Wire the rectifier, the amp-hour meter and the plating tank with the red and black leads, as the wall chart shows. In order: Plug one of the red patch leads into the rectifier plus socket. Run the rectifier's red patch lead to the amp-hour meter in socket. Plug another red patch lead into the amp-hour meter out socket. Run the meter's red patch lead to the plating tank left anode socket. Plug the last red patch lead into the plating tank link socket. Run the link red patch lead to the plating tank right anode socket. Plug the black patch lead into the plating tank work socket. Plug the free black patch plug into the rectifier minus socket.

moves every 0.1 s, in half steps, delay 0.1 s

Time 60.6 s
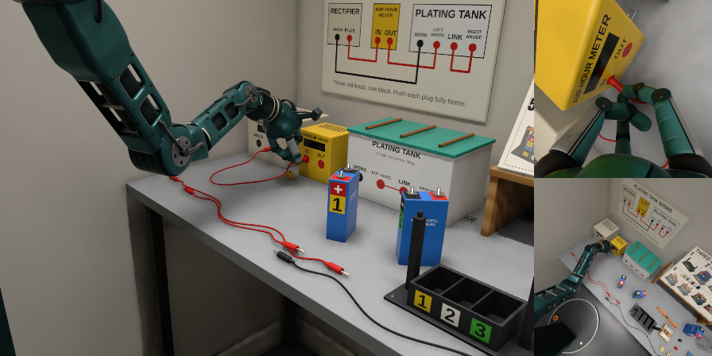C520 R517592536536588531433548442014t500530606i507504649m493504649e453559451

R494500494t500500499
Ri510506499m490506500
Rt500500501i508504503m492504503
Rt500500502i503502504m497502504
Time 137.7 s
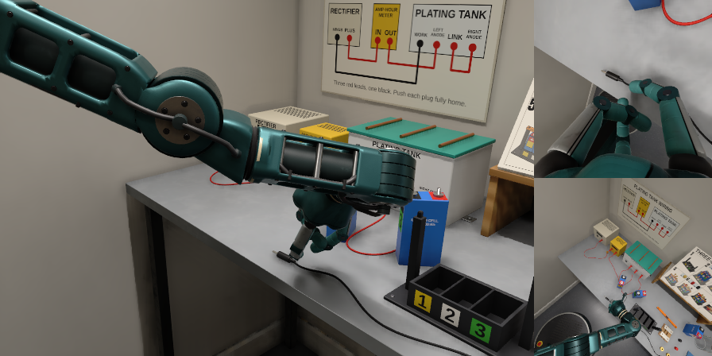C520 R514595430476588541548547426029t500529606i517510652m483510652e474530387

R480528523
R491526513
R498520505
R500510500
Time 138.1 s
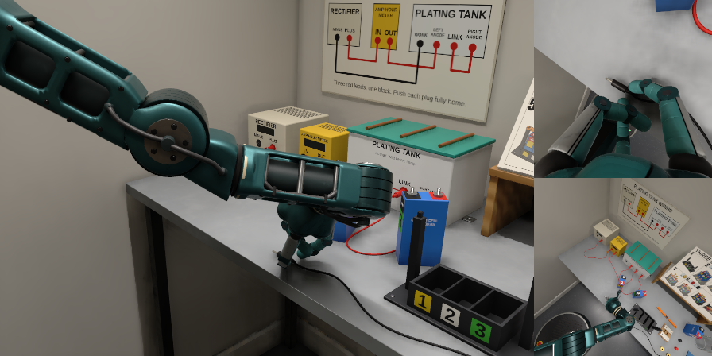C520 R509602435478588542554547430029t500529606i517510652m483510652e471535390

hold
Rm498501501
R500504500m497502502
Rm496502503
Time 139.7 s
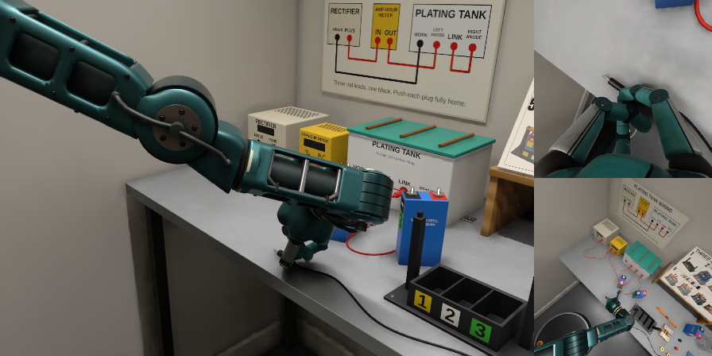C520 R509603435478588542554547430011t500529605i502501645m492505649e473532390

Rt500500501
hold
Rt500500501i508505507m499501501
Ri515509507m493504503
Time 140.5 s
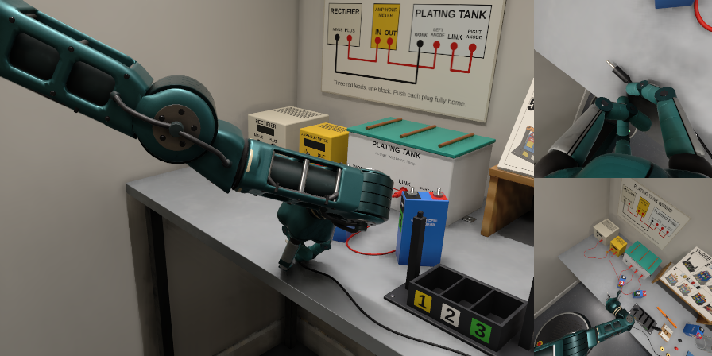C520 R509603434478588542554547430023t500529606i513507651m486508651e473532390

Ri521512506m493504503
Rt500500501i519511505m496502502
Ri514508504m497502501
Rt500500502i509505505m498501501
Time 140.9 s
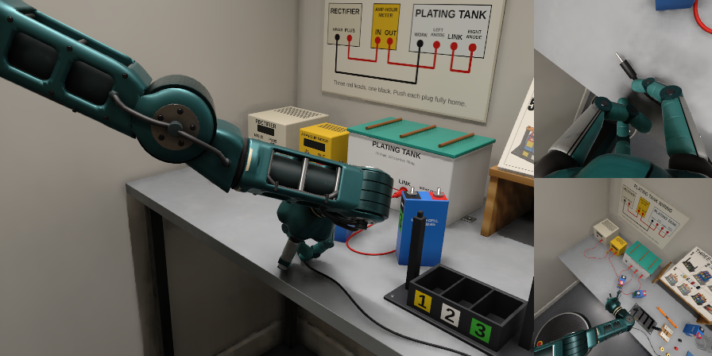C520 R509602434478588542554547430033t500529605i521512653m482510653e473532390

Rt500500501i504502504m499501500
Ri500500504m501500500
Ri498499502m501499499
R496506502i499499501m502499499
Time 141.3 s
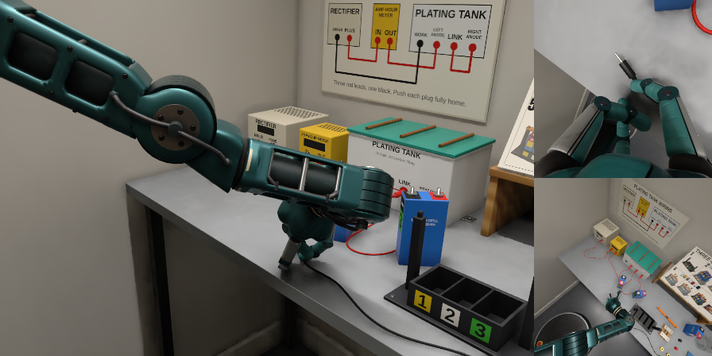C520 R510602434478588543554547430031t500529607i518510654m482510653e473532390

R496494502i501500499m502499499
R499478498i503502498m501500500
R515462480i504502497
R531456463i502501499m499500501
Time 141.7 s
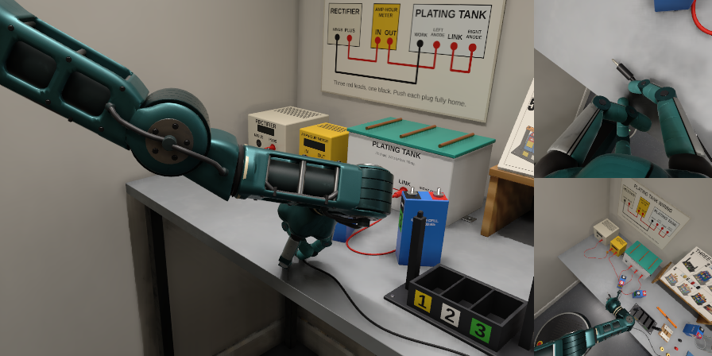C520 R510600434478588542554547430028t500529607i516509653m484509652e470536389

R528468469i500500501
R511488486
hold
hold
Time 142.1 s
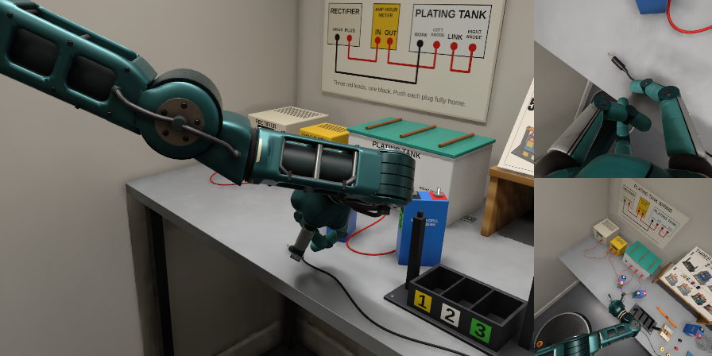C520 R514594429478588542554547430030t500529607i518510653m483510653e474529387

hold
hold
R515482508497506504500
R526464517494514507500
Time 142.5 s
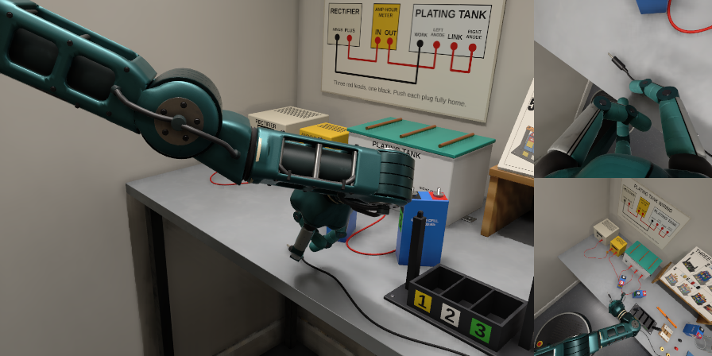C520 R514594429478588542554547430029t500529607i517510653m483510653e475529387

R525462519495520509500
R514478516497524508500
R499510507498520505500
R489538501498512501500
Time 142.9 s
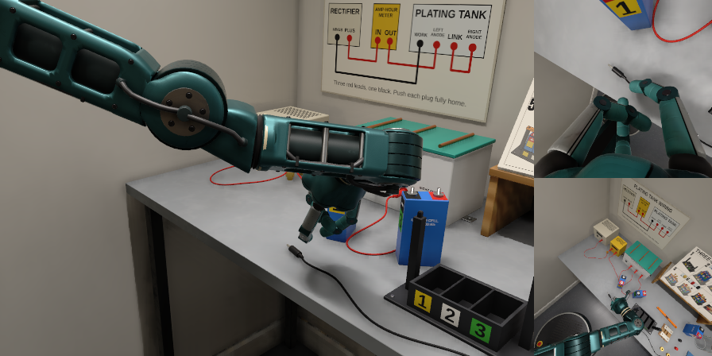C520 R519588432478588542541547422029t500529607i517510653m483510653e475528388

R490540498
R495522498
R499508498
hold
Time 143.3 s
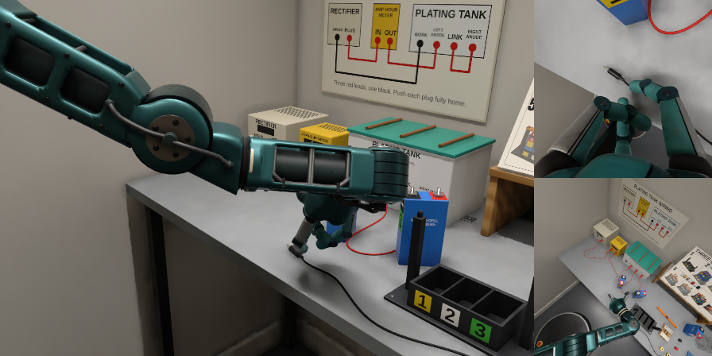C520 R517594432480588542537547420029t500529607i517510653m483510653e471534387

hold
hold
R491514518
R482528533502500499500
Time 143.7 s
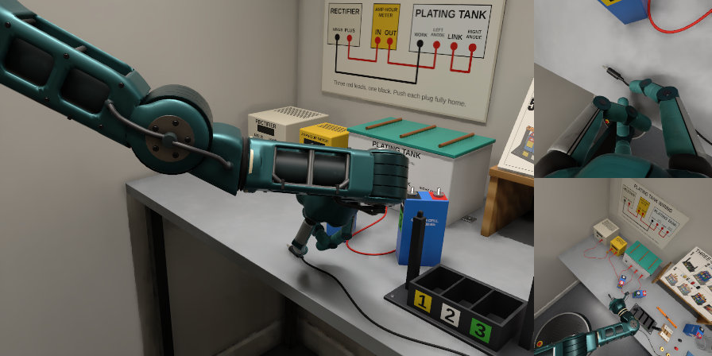C520 R517595432480588542537547420029t500529606i517510653m483510653e472534387

R480532534
R487526524
R493522512
R497520504
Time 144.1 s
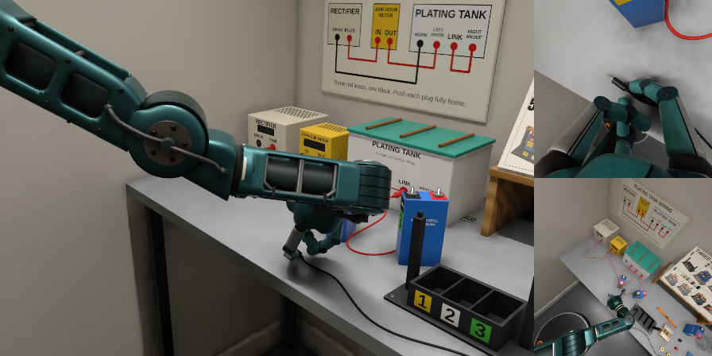C520 R513601439480588543537547420029t500529607i517510653m483510653e470536390

hold
hold
Ri501501500m499501500
Rm498501500
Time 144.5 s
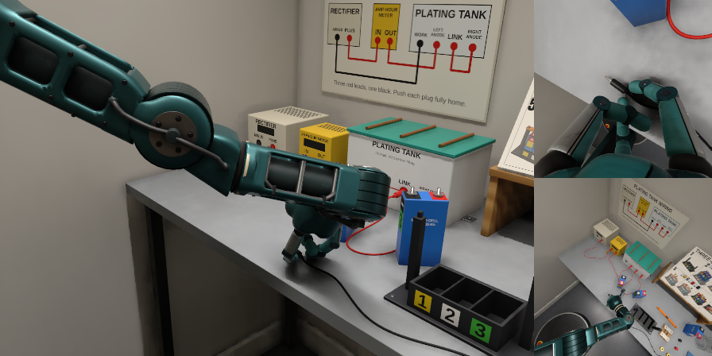C520 R513602439481588543537547420028t500529607i517510653m484510652e471534391

Ri492495500m508495500
Ri483490492m517490492
hold
Ri489494492
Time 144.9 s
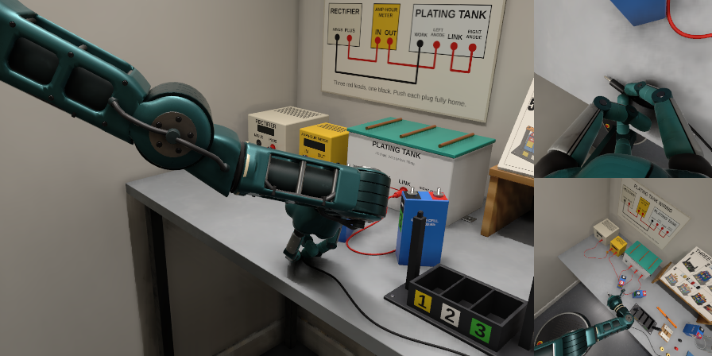C520 R513603439481588543537547420014t500529607i507504650m493504650e471534391

Ri492496495
R500500500i492496495
Rt500500499i492496495
Rt500500498i492496495
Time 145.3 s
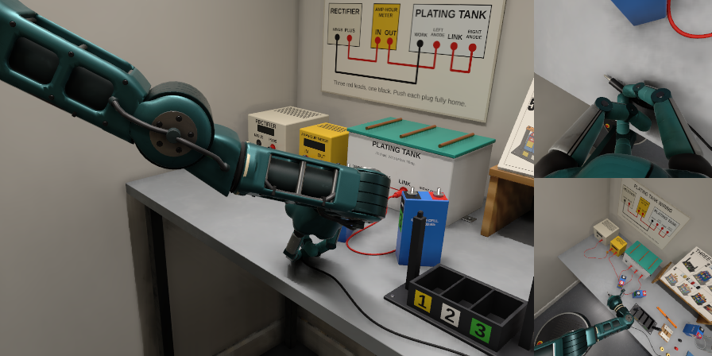C520 R513603439481588543537547420014t500529606i507504649m493504649e471533391

Ri492496495
Ri492496495
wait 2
R500490500
R500478500
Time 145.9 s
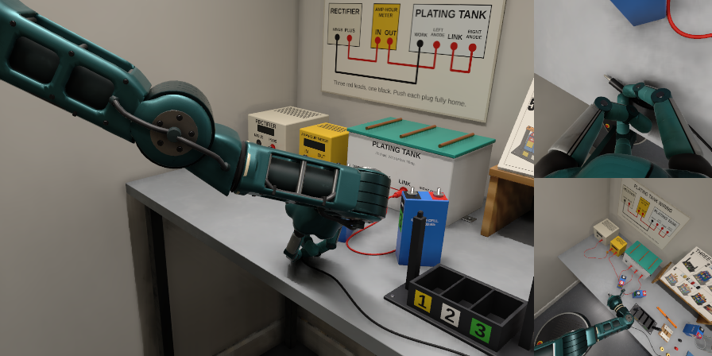C520 R513603439481588543537547420014t500529605i507504649m493504649e471533391

R498460501
R498448501
R497462499
hold
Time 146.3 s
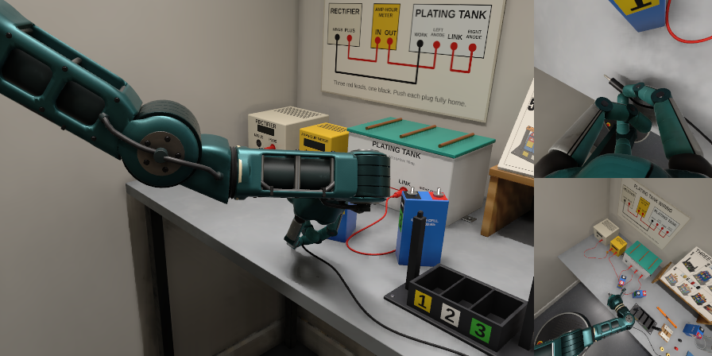C520 R513595439481588543537547420014t500529605i507504649m493504649e467540390

hold
hold
Rt500500501i490494495m510494495
Ri482490486m518490486
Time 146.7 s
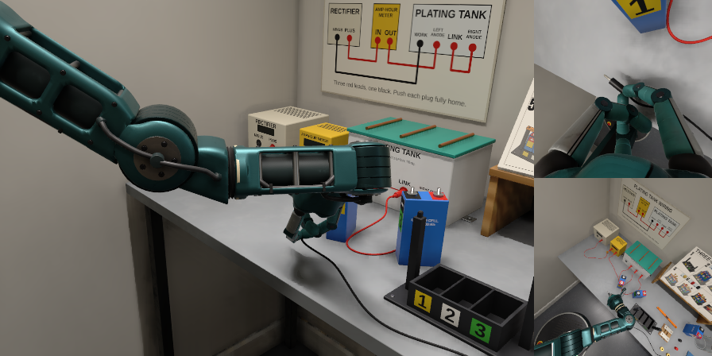C520 R513593439481588543537547420014t500529605i507504649m493504649e466540390

Rt500500502
hold
hold
hold
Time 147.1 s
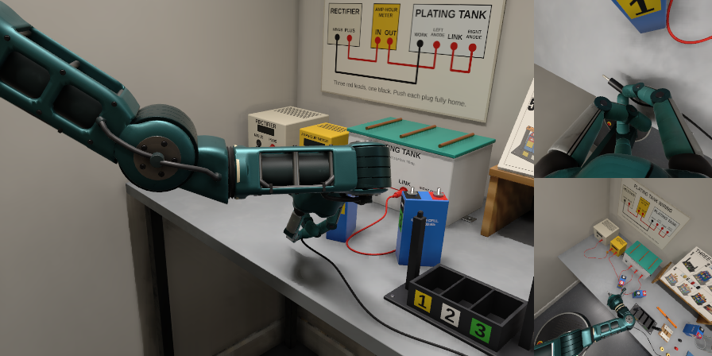C520 R513593439481588543537547420014t500529607i507504649m493504649e466540390

Rt500500498
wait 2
R481494492501500506500
R456488486501500511500
R432492501500500513500
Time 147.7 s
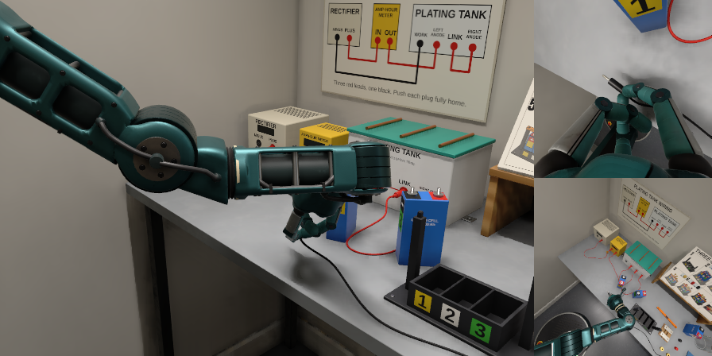C520 R512593438479588543536548420014t500529605i507504649m493504649e465542389

R417498526499498512500
R417502550497496508500
R427502565495496504500
R431500575496496502500
